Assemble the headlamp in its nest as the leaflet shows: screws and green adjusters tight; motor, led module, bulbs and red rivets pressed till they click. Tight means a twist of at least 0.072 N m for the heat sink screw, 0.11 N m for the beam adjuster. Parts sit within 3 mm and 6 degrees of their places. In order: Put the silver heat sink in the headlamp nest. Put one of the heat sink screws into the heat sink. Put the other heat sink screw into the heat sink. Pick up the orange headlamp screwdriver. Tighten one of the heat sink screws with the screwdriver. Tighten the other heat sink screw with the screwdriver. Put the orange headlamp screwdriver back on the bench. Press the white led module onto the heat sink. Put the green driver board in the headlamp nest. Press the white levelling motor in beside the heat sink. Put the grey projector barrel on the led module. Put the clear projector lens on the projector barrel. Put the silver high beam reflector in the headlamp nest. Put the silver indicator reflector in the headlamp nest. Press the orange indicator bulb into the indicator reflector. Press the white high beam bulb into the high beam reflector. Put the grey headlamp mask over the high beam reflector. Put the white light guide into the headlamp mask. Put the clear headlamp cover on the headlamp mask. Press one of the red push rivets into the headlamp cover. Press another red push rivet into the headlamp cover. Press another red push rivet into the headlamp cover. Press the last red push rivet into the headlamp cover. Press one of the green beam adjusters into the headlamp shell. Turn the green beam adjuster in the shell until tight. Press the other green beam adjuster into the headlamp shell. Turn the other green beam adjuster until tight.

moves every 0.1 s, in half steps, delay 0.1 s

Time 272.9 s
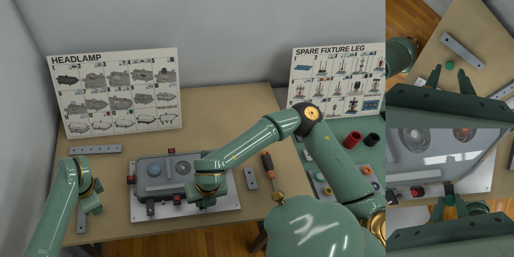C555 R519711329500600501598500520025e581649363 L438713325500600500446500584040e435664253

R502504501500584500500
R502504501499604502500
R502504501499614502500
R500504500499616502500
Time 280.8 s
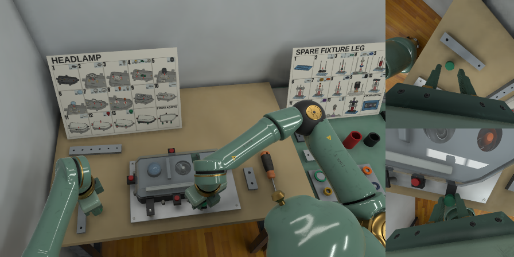C555 R519712328500600501593500538025e581646362 L438713325500600500446500584040e435664253

R500500500499616502500e498520506
R500500500499614502500
R500500500499616502500
R500500500499616502500
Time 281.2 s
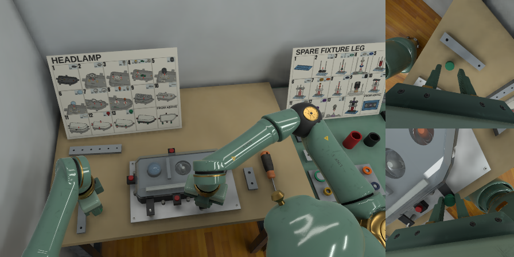C555 R519712328501600501588500453025e581650363 L438713325500600500446500584040e435664253

R500500500499614502500
R502500501499614502500e500526506
R502500501499614502500
R500500500499614502500
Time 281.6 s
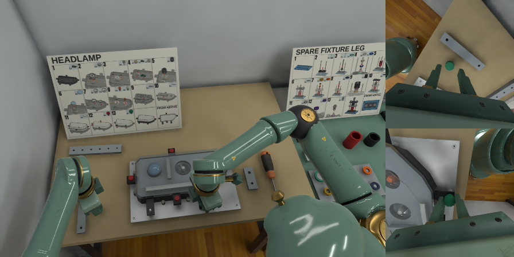C555 R519712329501600500531500405025e581653364 L438713325500600500446500584040e435664253

R501500498499616502500
R501500498499614502500
R501500498500616500500e497532503
R501500498500616500500
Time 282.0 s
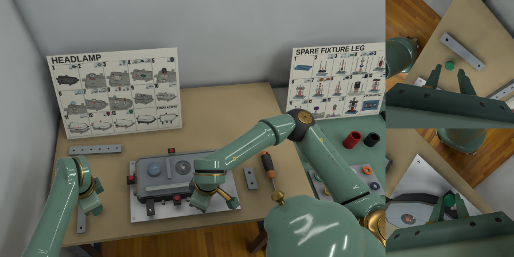C555 R519712329501600500439500421025e580660365 L438713325500600500446500584040e435664253

R501500498499614502500
R501500498499614502500
R501500498498616501500
R501500498498614501500
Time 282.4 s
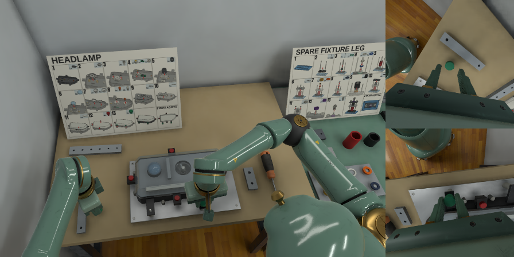C555 R519712329501600500401501485025e580665365 L438713325500600500446500584040e435664253

R501498498499614502500e496538499
R500498500499614502500
R500498500499616502500
R500498500499616502500
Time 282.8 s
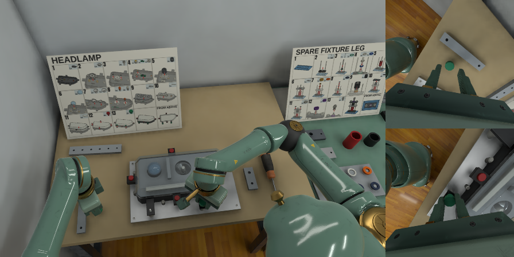C555 R519712328500600500425501566025e579672365 L438713325500600500446500584040e435664253

R500498500499584502500
R500498500499538502500
hold
hold
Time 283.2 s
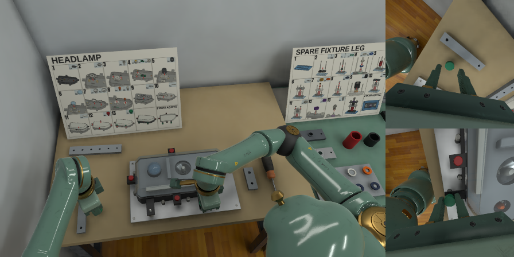C555 R519713328500600500475500597025e578677364 L438713325500600500446500584040e435664253

R500498500500500500514
R500498500500500500510
hold
R501500498
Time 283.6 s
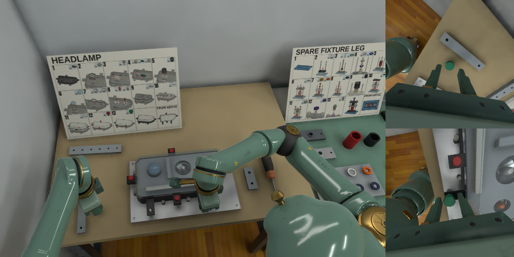C555 R519712329500600500476500597035e578676364 L438713325500600500446500584040e435664253

R501500498499488502500
R501500498500446500500
R502500499502406501500
R502498499502388501500
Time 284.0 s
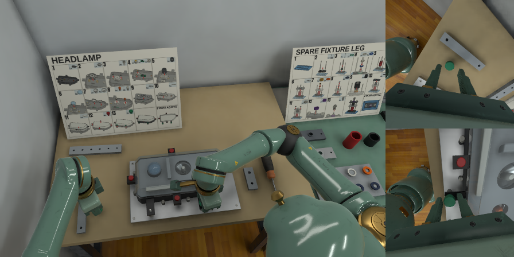C555 R519713328500600499459500591035e579675365 L438713325500600500446500584040e435664253

R501498498500386500500e505472504
R500498500500386500500
R500498500502386501500
R502500499502384501500
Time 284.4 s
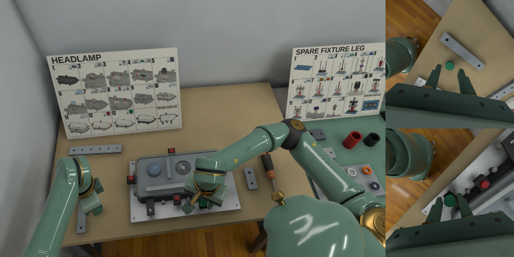C555 R519713329500600499402500518035e580666366 L438713325500600500446500584040e435664253

R502500499501386498500
R500498500501386498500
R500498500500386500500e502478499
R501498498499384502500
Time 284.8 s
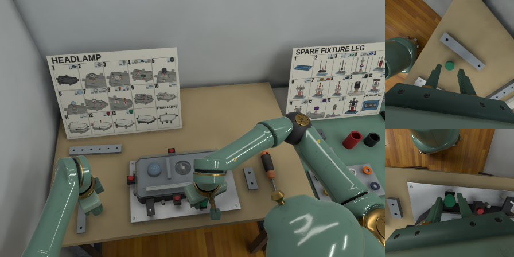C555 R519713329501600500422501437035e580660365 L438713325500600500446500584040e435664253

R502498499500384500500
R501498498502386501500
R501500498502386501500
R500498500500384500500
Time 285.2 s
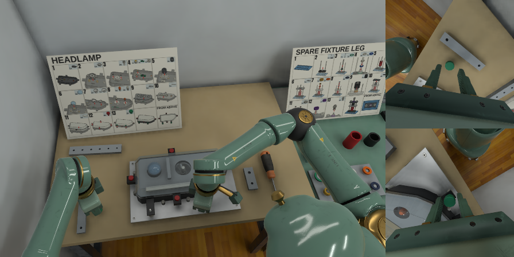C555 R519713328501600500487500401035e581656365 L438713325500600500446500584040e435664253

R500498500500386500500
R502500499500386500500e499486496
R501498498500384500500
R500498500501384498500
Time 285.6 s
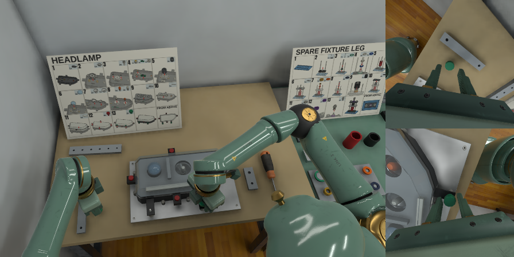C555 R519713328500600500568500426035e581651364 L438713325500600500446500584040e435664253

R500498500502384501500
R501498498502386501500
R502498499501386498500
R502500501501386498500
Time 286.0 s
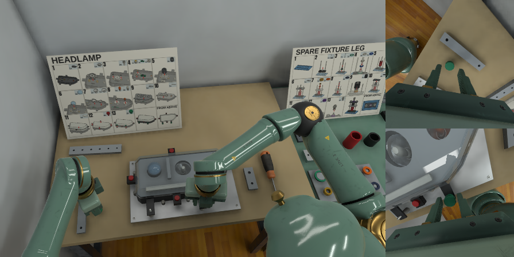C555 R519713328500600501600500505035e581647363 L438713325500600500446500584040e435664253

R500500500500386500500
R501498498500386500500
R501498498500394500500e499496498
R501498498500438500500
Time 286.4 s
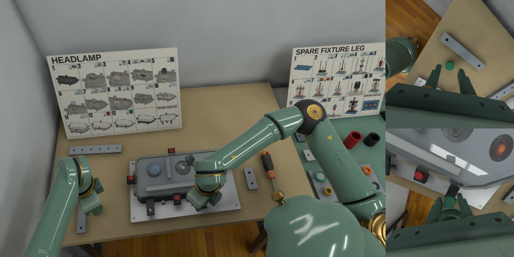C555 R519713329499600500561500579035e582644362 L438713325500600500446500584040e435664253

R501500498500480500500
R502500499
hold
R500498500500500500479
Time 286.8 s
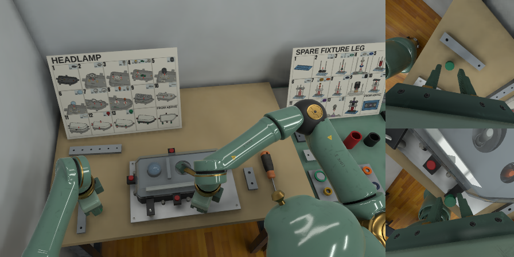C555 R519713328499600500537501593035e582644362 L438713325500600500446500584040e435664253

hold
hold
hold
R500498500500512500500
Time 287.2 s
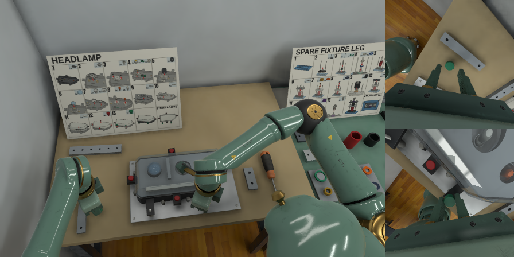C555 R519713328499600500537501593025e582644362 L438713325500600500446500584040e435664253

R500500500500554500500
R500500500500594500500
R500500500500612500500
R500500500500614500500
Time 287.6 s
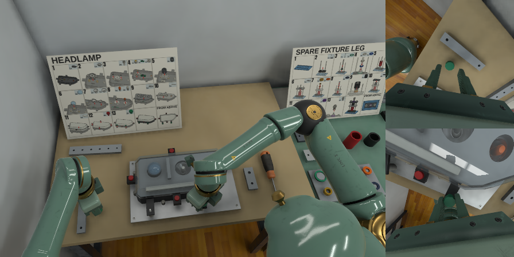C555 R519713328500600500583500556025e582645362 L438713325500600500446500584040e435664253

R500500500499616502500
R500500500499616502500
R500500500499614502500e498520506
R500500500499614502500
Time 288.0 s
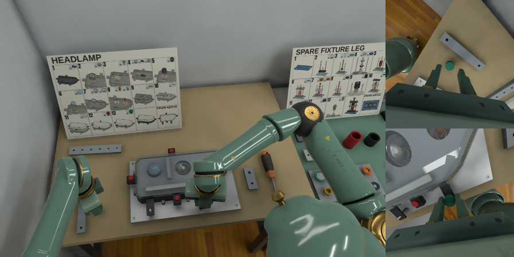C555 R519713328501600501596500474025e581648363 L438713325500600500446500584040e435664253

R500500500499616502500
R502500501499616502500
R502500501499616502500
R502500501499614502500e500528506
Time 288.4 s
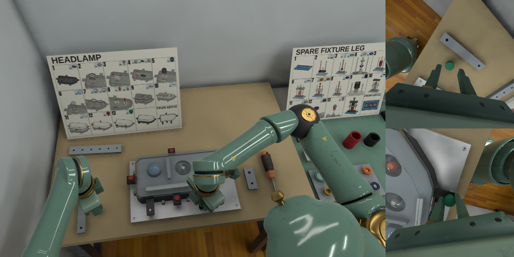C555 R519713328501600500551500414025e581651364 L438713325500600500446500584040e435664253

R500500500499614502500
R500500500499616502500
R500500500499614502500
R501500498500616500500
